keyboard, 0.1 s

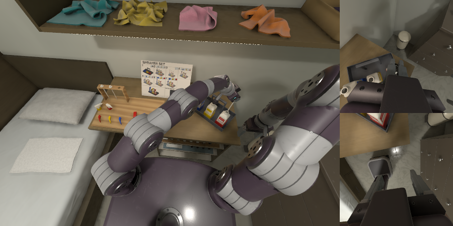R 403 622 276, 0 100 0, 99 0 -12, 75. L 389 584 490, 68 71 17, 25 0 -97, 10. Base. Camera 904, 0 84 55, 100 0 0

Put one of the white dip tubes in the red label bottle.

L> f19 x10
